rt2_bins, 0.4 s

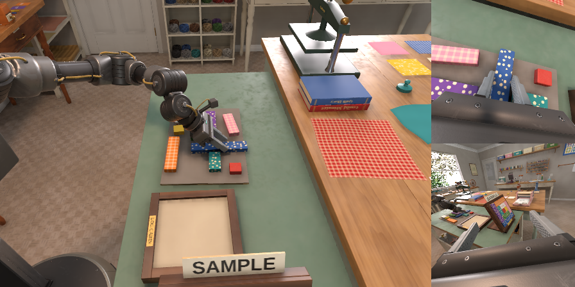R 429 -382 292, 76 65 -7, 65 -75 12, 110. L 617 453 36, 67 16 -72, 23 -97 0, 37. Base. Camera 708 -221 681, -13 71 -69, 98 17 0

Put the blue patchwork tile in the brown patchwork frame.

0 128 128 128 128 128 128 0 128 127 144 128 128 128 255 128 128 128
